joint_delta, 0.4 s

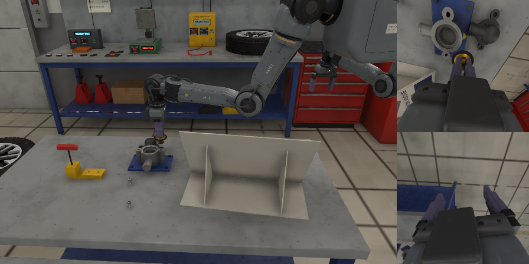R joints 15 -3 -8 91 -3 -100 11, 526 -170 1021, 9 1 -100, 0 -100 -1, 94. L joints 8 15 61 82 0 -99 15, 274 678 982, 0 0 -100, 97 -23 0, 11. Torso joints 638. Base. Camera -823 692 1554, 87 -14 -47, -17 -99 -2

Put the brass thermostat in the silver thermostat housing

L506552557462482489451489 B500500500
